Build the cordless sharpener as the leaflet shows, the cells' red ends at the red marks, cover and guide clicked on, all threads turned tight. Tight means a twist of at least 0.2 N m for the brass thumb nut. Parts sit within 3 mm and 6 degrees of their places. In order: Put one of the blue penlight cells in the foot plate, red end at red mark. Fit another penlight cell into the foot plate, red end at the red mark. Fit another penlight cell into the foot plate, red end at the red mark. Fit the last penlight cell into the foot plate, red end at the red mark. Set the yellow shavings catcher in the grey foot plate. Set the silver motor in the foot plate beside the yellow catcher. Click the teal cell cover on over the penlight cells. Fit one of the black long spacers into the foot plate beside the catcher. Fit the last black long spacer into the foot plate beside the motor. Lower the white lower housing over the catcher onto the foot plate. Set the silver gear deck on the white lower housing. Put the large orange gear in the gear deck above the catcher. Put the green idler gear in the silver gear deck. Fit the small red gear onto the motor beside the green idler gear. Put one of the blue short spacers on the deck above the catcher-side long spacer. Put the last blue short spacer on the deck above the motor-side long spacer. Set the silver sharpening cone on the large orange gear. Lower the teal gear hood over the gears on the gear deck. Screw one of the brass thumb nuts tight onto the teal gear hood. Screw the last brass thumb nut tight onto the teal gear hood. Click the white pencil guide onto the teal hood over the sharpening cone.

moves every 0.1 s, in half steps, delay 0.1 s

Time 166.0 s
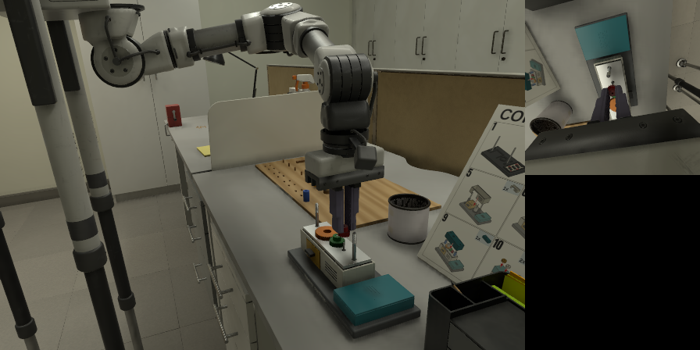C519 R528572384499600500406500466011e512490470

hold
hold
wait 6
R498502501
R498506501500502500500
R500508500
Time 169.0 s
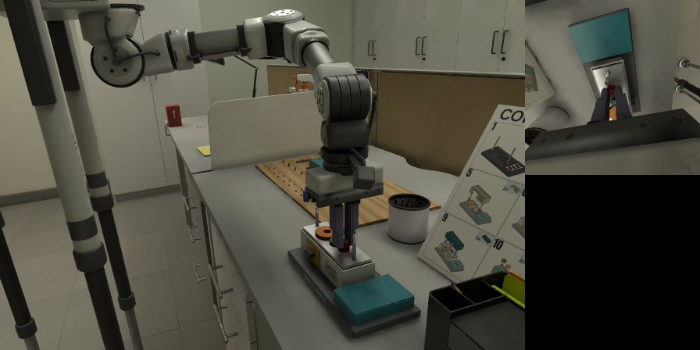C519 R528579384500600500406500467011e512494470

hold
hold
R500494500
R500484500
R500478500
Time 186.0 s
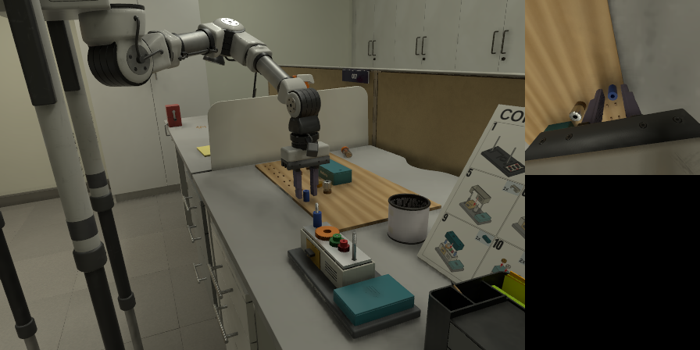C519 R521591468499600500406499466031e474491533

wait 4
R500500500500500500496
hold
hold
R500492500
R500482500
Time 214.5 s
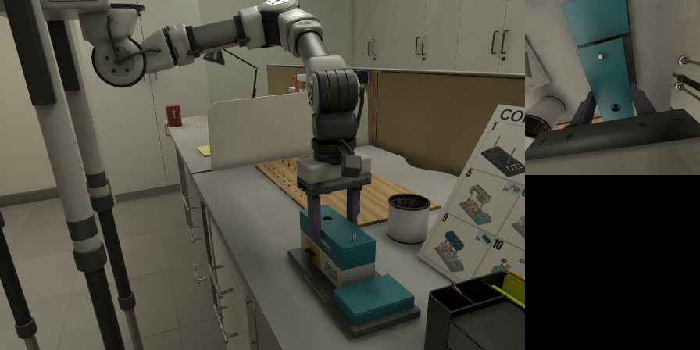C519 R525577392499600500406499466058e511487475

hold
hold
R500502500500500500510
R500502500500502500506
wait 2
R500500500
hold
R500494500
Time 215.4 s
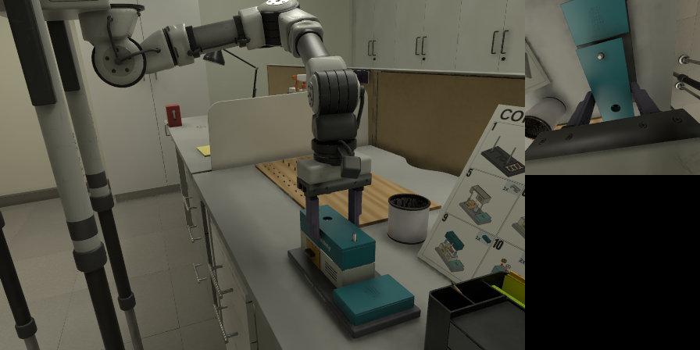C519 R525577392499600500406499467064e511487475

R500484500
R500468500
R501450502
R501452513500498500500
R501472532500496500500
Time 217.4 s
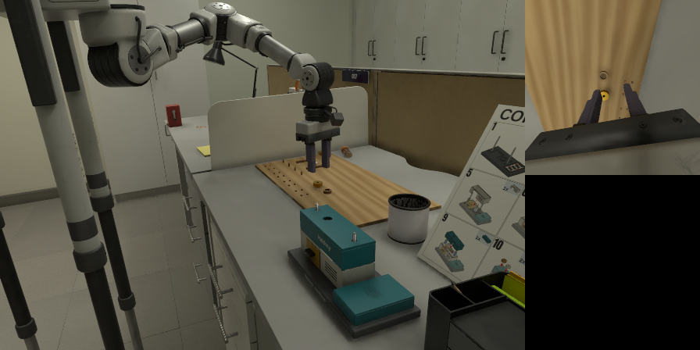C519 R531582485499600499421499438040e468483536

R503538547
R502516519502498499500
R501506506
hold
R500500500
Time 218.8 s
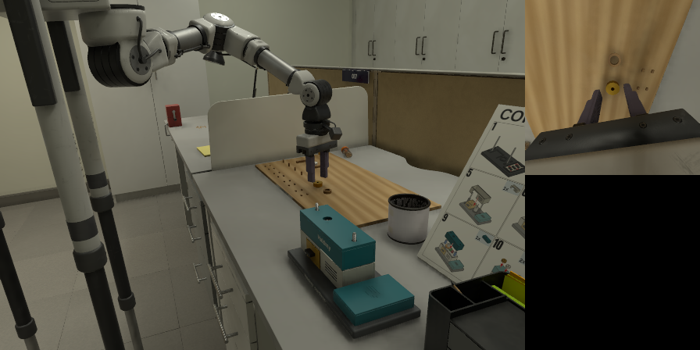C519 R532590491499600500423499436040e468488537

R500512500
R499506498
hold
R500500500
R500500500500500500481
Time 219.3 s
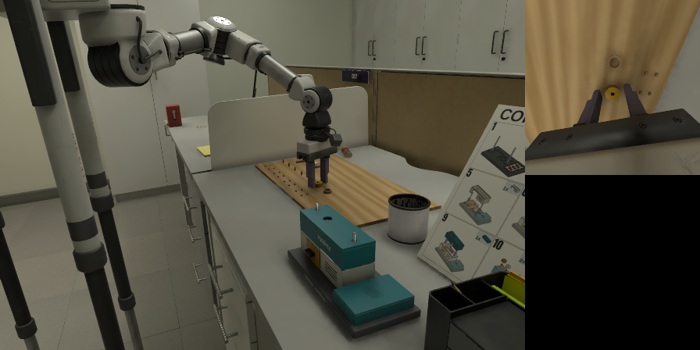C519 R532593491499600500423499436040e468489537

hold
R500500500
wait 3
R500500500500500500494
hold
hold
R500490500
R500478500
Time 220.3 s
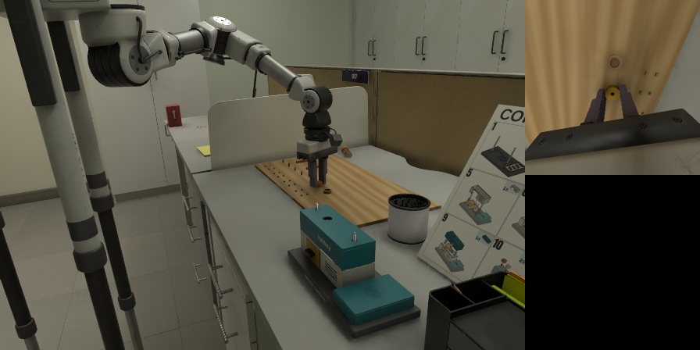C519 R532593491499600500423499436025e468489537

R498450496500498500500
R498424490500494500500
R496406467500480500500
R491406439500464500500
R488422407500446500500e521466478
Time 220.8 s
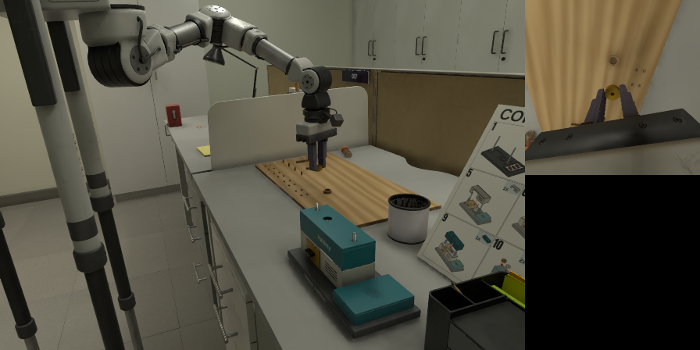C519 R531575486500600500430500429025e466477535

R483444385500432500500e541486469
R483470375498426501500
R484490372498424501500e568504451
R484500372498422501500e575522446
R483502370500422500500e576514434
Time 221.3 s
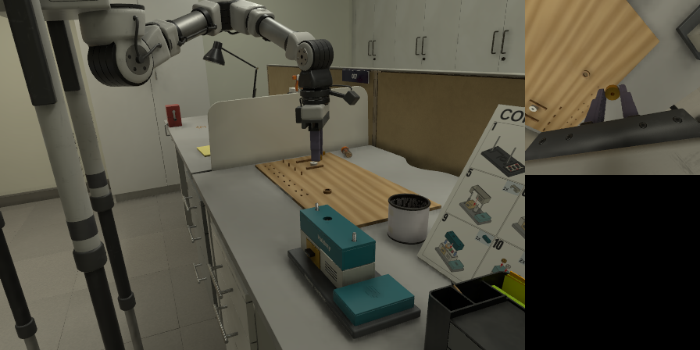C519 R526565452499600500493500400025e481476524

R481500371500422500500
R482498373500422500500
R483498375500424500500
R484500376500426500500
R485500395497436499500
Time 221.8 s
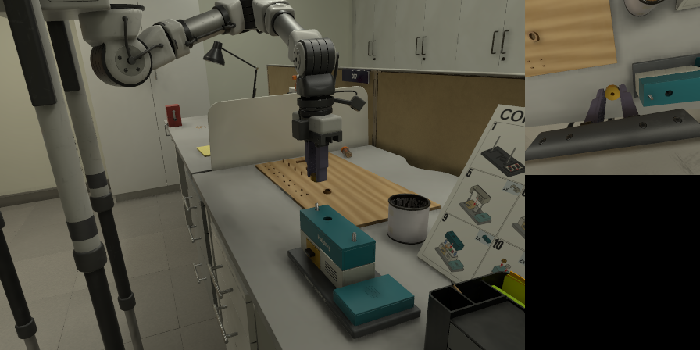C519 R522565421499600501553501415025e499475500

R490500422497452499500
R494500455500472500500
R498500479500486500500
hold
hold
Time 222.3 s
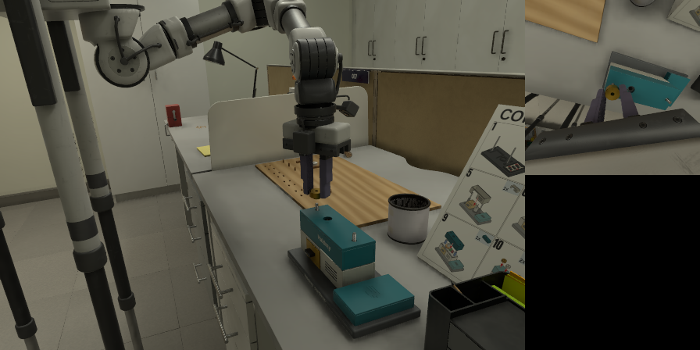C519 R520565406499600500576501435025e504475490

hold
hold
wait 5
R500502500
R500506500
R500508500
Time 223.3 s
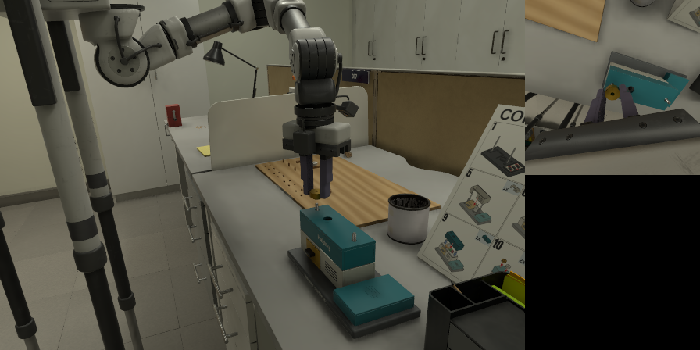C519 R520566407499600500576500435025e504475490

R500508500
R500508500
R500508500
R500508500
R500508500
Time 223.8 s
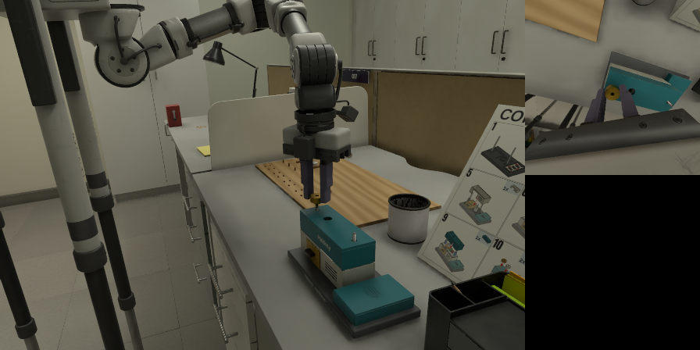C519 R520568407499600500576500435025e504476490

R500508500
R500508500
R500508500
R500508500
hold
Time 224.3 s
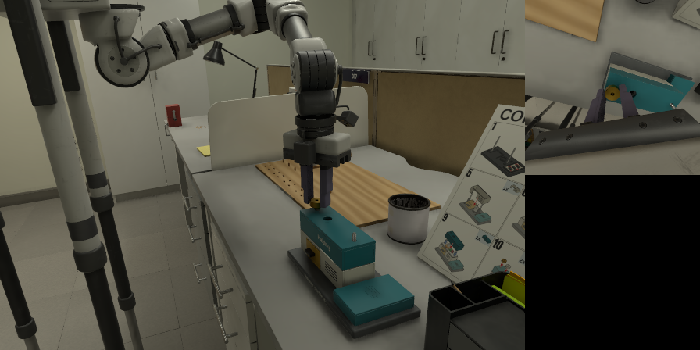C519 R520570407499600500576501435025e505477489

R500500500
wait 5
R500500500500546500500
R500500500500590500500
R500500500500608500500
R500500500500610500500
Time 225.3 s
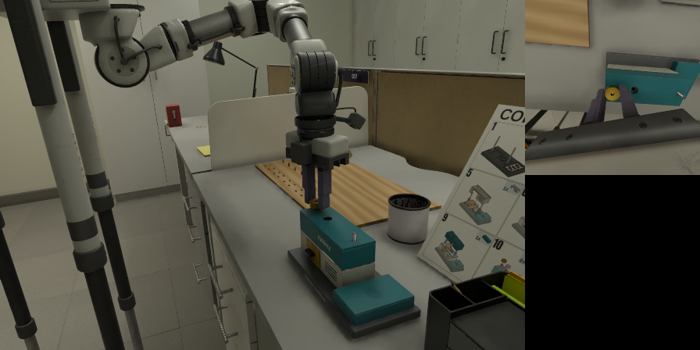C519 R520570407499600500543500410025e505480490

R500500500500610500500
R500500500500610500500
R500500500500612500500
R501500502500612500500
R501500502500610500500
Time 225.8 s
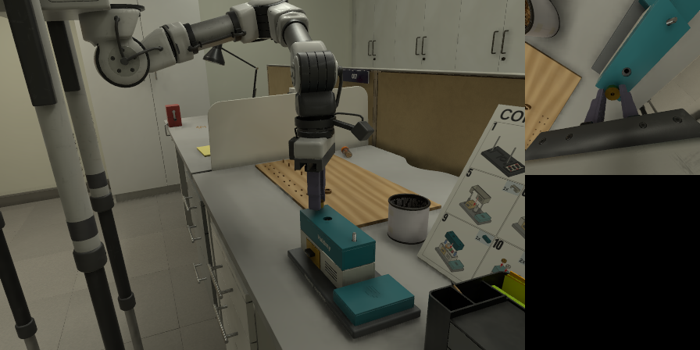C519 R520570406499600500446500416025e505483491

R501500502500610500500
R501500502500610500500
R501500502500610500500
R501500502500610500500
R501500502500612500500
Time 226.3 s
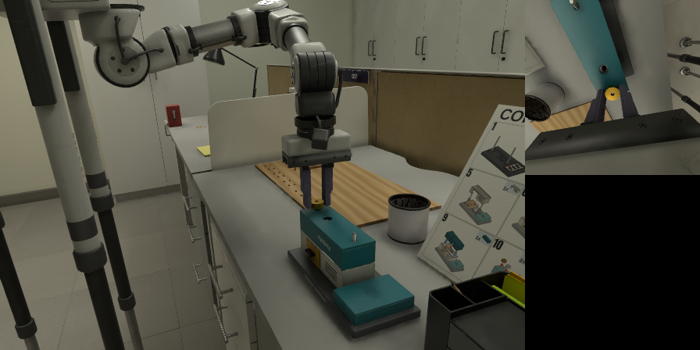C519 R520570406499600500400499500025e506486492

R503500501500612500500
R503500501502610499500
R503500501501610497500
R503500501499610498500
R503500501500610500500
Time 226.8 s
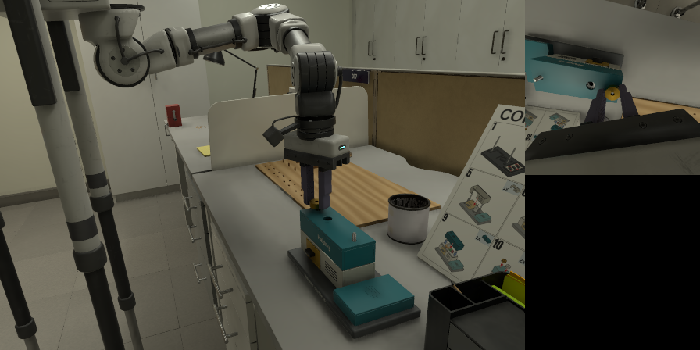C519 R520570406499600500448500585025e506488493

R503500501500612500500
R503500501500612500500
R503500501499610498500
R503500501499610498500
R503500501499610498500
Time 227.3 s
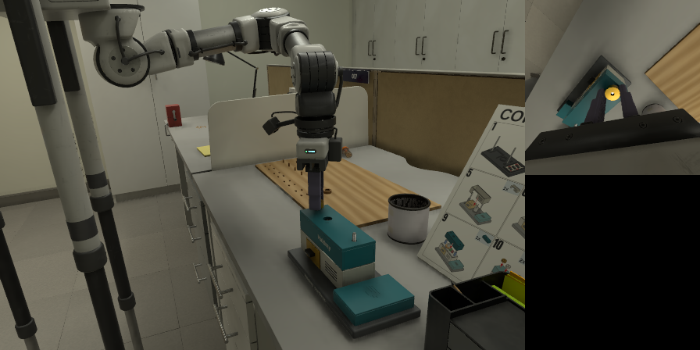C519 R520571407499600500545501589025e506490494

R503500501500610500500
R503500501502604499510
R502500499501566497507
R502500499499526498500
hold
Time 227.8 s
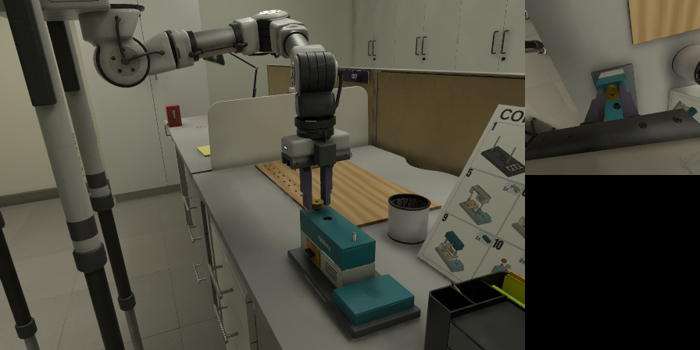C519 R520571407500600500595500530035e506491494

R500500500500492500500
R500500500500456500500
R500500500500418500500
R500500500500398500500
R500500500500394500500
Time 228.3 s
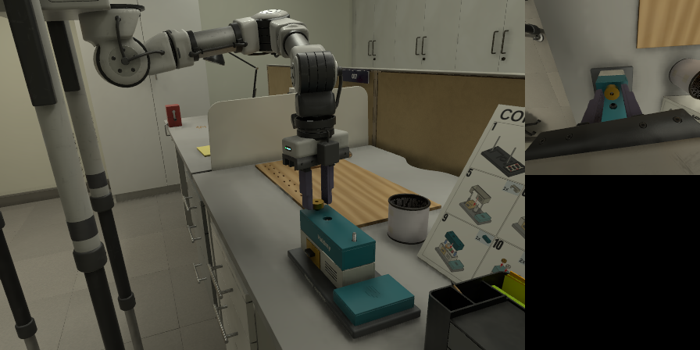C519 R520571407500600500570500572032e506490494

R500500500500394500500
R500500500500394500500
R500500500498394501500
R500500500498394501500
R500500500500394500500
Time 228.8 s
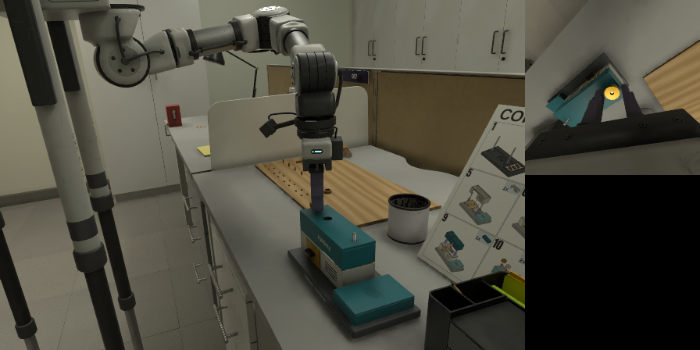C519 R520571407499600500490500599032e506489493

R500500500500394500500
R500500500500394500500
R500500500500394500500
R500500500500394500500
R500500500500394500500
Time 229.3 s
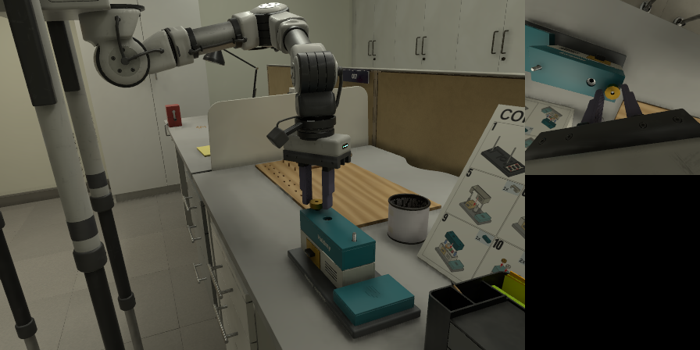C519 R520571407500600500412499547032e506486493

R500500500500394500500
R500500500500394500500
R500500500500394500500
R500500500500394500500
R500500500500394500500
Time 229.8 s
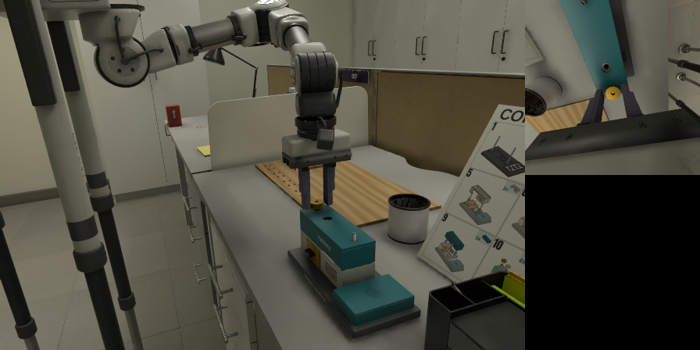C519 R520571407499600500411499454032e506484492

R500500500500394500500
R500500500500394500500
R500500500500394500500
R500500500500394500500
R500500500500394500500
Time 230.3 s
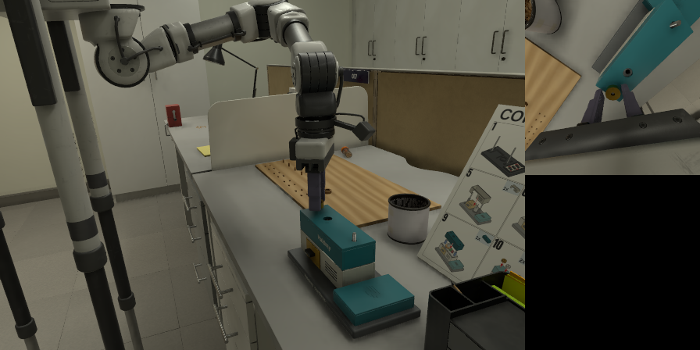C519 R520571407499600500488500401032e505481491

R500500500500394500500e499492498
R500500500500394500500
R500500500500394500500
R500500500502394499500
R499500498500394500500
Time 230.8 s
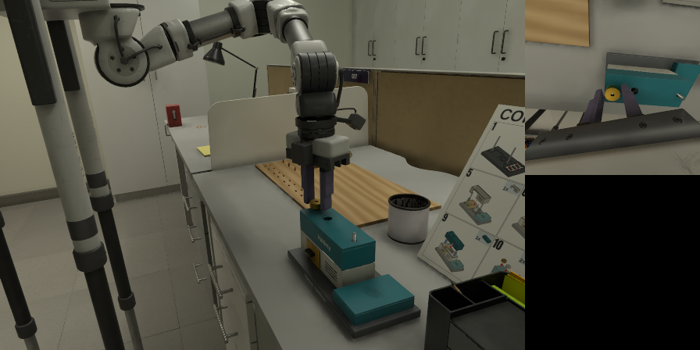C519 R520571407499600500575501434032e505478489

R499500498500400500500
R498500501500436500500
R500500500500476500500
hold
R500500500500500500489
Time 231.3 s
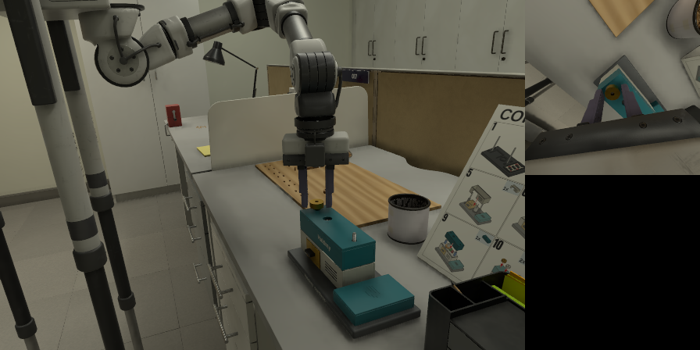C519 R520571407499600500599501486032e505476488

hold
hold
hold
hold
hold
R501500502500544500496
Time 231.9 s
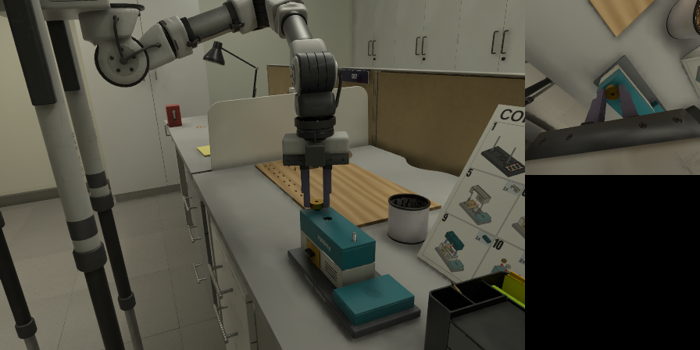C519 R520571407499600500599501486024e505476488

R501500502500588500500
R501500502500604500500
R503500501500606500500
R502500499500606500500
R503500501500606500500
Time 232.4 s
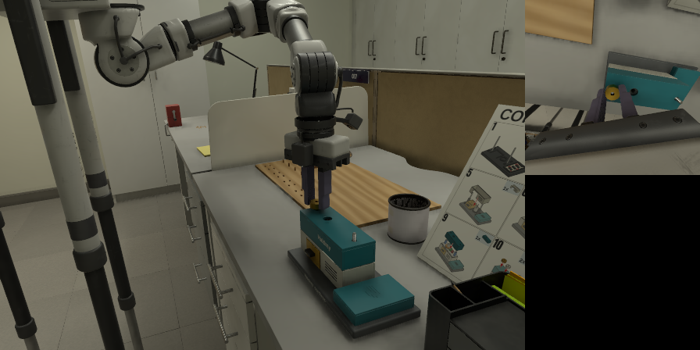C519 R520571407499600500552501414024e505479490

R503500501500606500500
R503500501499606498500
R503500501499606498500
R503500501500606500500
R503500501500606500500
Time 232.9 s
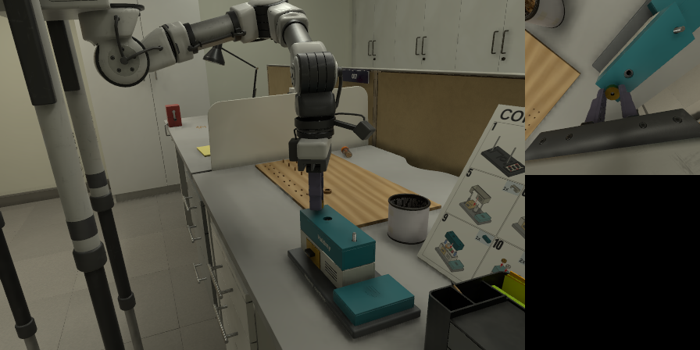C519 R520571407499600500458500409024e505483491

R503500501499606498500
R503500501499606498500
R503500501500606500500
R503500501500606500500
R503500501500606500500
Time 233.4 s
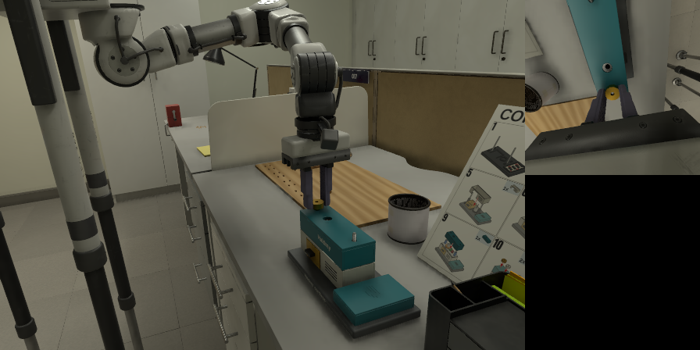C519 R520571407499600500401499483024e506485492

R503500501500606500500
R503500501500606500500
R503500501499606498500
R503500501499606498500
R503500501500606500500
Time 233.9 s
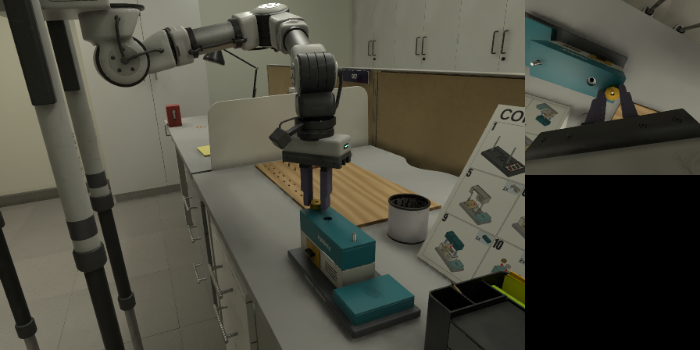C519 R520571407499600500431500572024e506488493

R503500501502606499500
R503500501502606499500
R503500501500606500500
R503500501500606500500
R503500501499606498500
